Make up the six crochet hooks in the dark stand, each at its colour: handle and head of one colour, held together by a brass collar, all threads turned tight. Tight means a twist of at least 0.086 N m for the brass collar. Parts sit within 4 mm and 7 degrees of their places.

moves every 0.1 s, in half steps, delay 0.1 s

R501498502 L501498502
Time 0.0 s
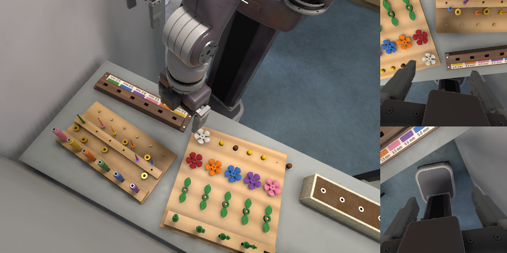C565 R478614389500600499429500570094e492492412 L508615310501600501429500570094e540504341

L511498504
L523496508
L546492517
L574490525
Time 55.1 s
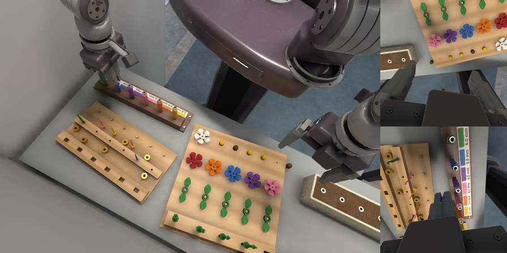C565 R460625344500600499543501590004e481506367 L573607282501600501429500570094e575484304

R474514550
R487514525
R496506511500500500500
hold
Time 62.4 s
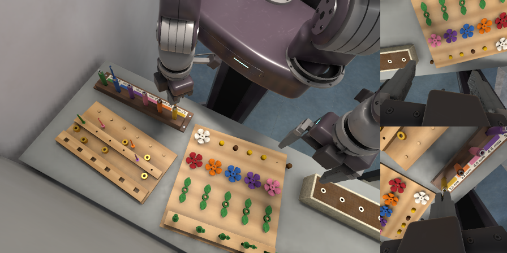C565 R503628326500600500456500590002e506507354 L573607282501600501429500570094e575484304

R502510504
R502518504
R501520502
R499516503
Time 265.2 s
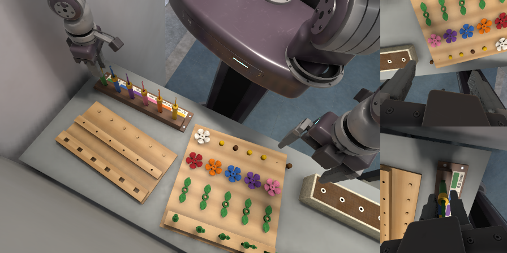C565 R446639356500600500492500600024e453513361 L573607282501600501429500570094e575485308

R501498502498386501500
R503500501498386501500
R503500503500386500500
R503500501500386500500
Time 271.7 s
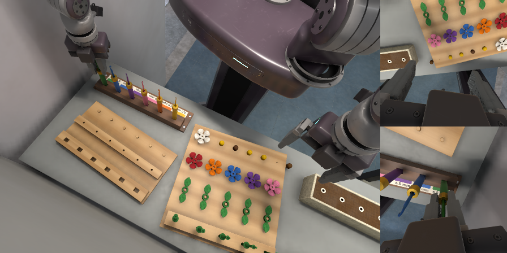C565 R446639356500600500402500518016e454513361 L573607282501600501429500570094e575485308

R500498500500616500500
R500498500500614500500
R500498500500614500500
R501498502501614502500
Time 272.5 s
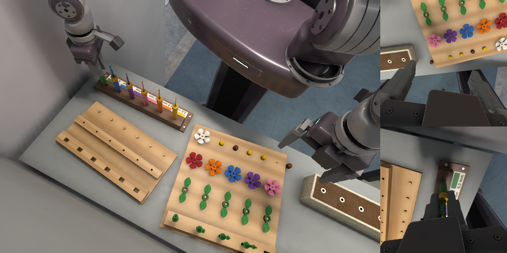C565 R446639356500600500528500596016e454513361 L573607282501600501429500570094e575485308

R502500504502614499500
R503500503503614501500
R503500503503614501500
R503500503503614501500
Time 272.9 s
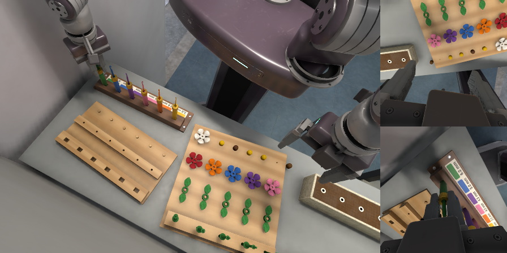C565 R446639356500600500590500544016e453513361 L573607282501600501429500570094e575485307

R503500503502614499500
R504500505502616499500
R504500505502612499500
R504500505502590499500
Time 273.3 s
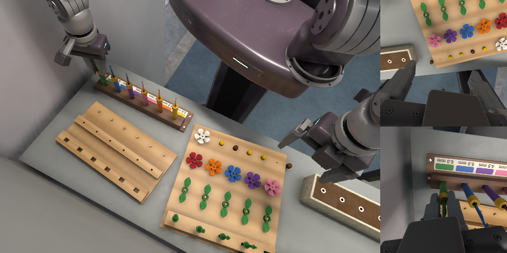C565 R446639356500600500589500455016e453513361 L573607282501600501429500570094e575485308

R504500505501562502510
R503500503500532500507
R503500503500512500500
hold
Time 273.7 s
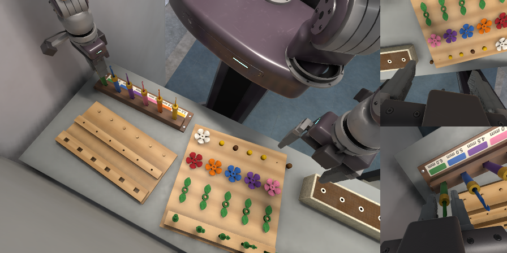C565 R446639356500600500573500432024e453513361 L573607282501600501429500570094e575485308

R500498500500494500500
R500498500500466500500
R501498502500434500500
R501498502500418500500
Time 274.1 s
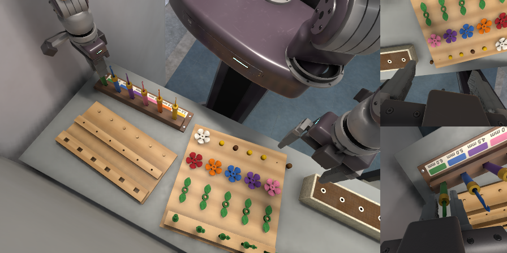C565 R446639356500600500583500444024e453513361 L573607282501600501429500570094e575485308

R503498501500418500500
R503500501499430498500
R501500502499448498476
R501498502500470500500
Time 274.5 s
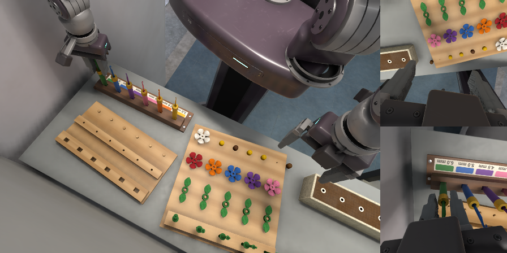C565 R446639356500600500600500495024e453513361 L573607282501600501429500570094e575485308

hold
hold
hold
R501498502
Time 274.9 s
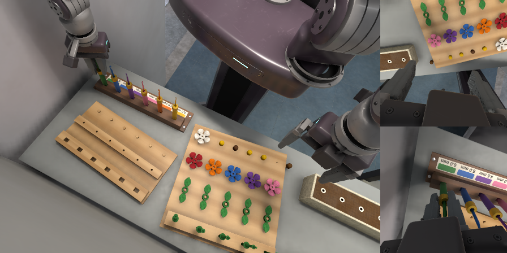C565 R446639356500600500600500503017e453513361 L573607282501600501429500570094e575485308

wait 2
R501498502500546500500
R501498502500586500500
R501498502500568500500
R503498501500526500500
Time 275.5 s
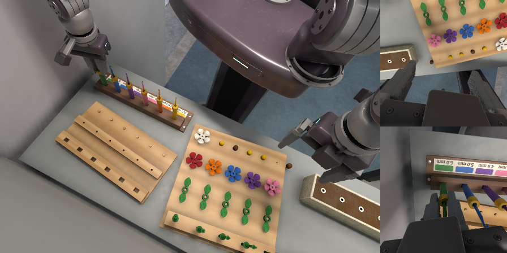C565 R446639356500600500594500467016e453513361 L573607282501600501429500570094e575485307

hold
hold
hold
R501498502
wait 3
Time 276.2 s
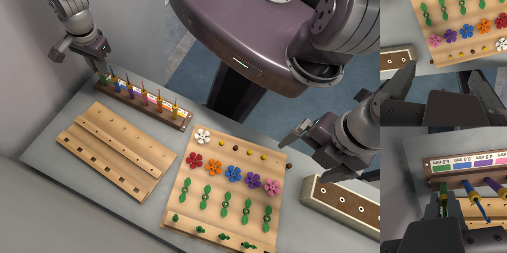C565 R446639356500600500593500462016e453513361 L573607282501600501429500570094e575485308

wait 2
R501498502500500500514
R503496501
R503486501
R503472501
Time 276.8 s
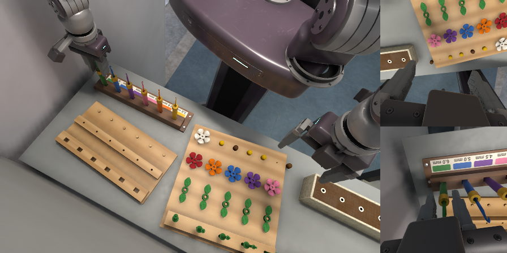C565 R446638356500600500593500462030e454512361 L573607282501600501429500570094e575485308

R501452502e526458519 Le499500498
R500434500e545444524
R502412504e569432538 Le501506513
R501384513506500499530e583410547
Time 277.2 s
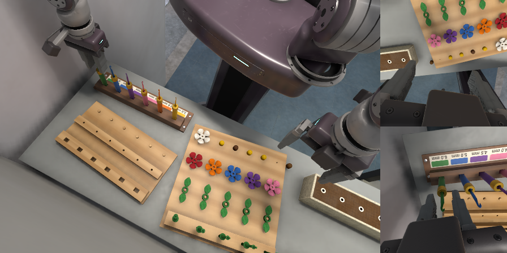C565 R446629354501600497593498463030e459504364 L573607282501600501429500570094e575486309

R497384514e578414545
R501416506503500501500e559446536
R501444502
R500460500
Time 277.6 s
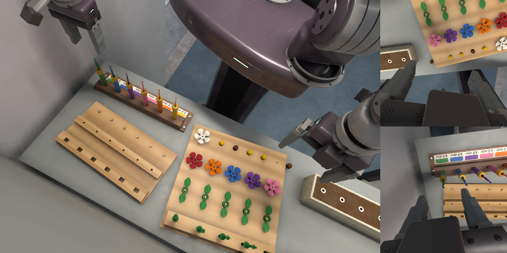C565 R446610356499600500593500463060e472491373 L573607282501600501429500570094e575485307

R500480500
hold
R503498501
hold
R501498502
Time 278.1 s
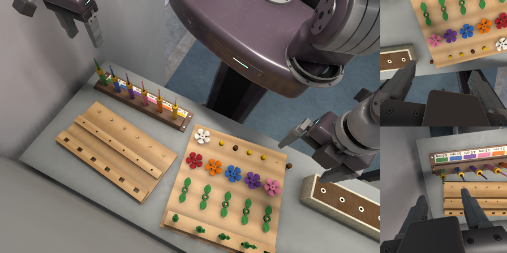C565 R446607356500600500593500463060e474489374 L573607282501600501429500570094e575485307

hold
hold
hold
hold
hold
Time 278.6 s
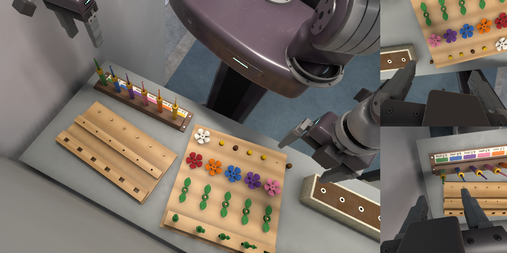C565 R446607356500600500593500463060e474489374 L573607282501600501429500570094e575485307

hold
hold
hold
hold
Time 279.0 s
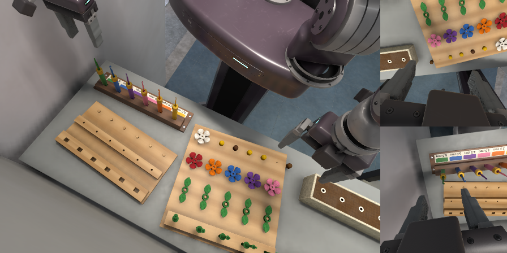C565 R446607356500600500593500463060e474489374 L573607282501600501429500570094e575485307

done
